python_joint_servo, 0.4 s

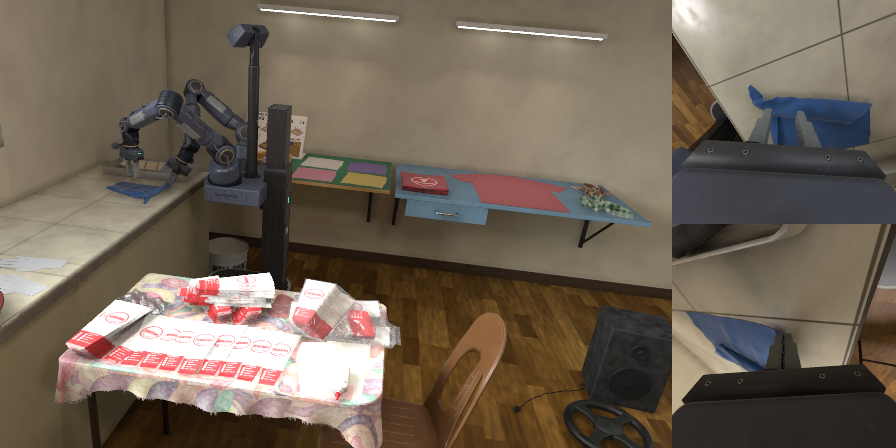R joints -17 57 26 124 -119 41 54, 373 68 28, 42 26 -87, -91 10 -41, 2. L joints 40 34 47 102 -51 65 -86, 453 275 125, 0 0 -100, 91 -42 0, 34. Torso joints 516. Base. Camera -667 2417 823, 7 -93 -36, -99 -11 8
right.servo_j([-0.292, 1.003, 0.453, 2.169, -2.077, 0.721, 0.947])
right.gripper.move(0.002)
left.servo_j([0.706, 0.598, 0.827, 1.789, -0.885, 1.133, -1.493])
left.gripper.move(0.034)
torso.move(0.516)
base.move(0.000, 0.000, 0.000)

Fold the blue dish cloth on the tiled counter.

right.servo_j([-0.316, 0.945, 0.452, 2.147, -1.940, 0.682, 0.846])
right.gripper.move(0.000)
left.servo_j([0.782, 0.568, 0.846, 1.776, -0.794, 1.126, -1.499])
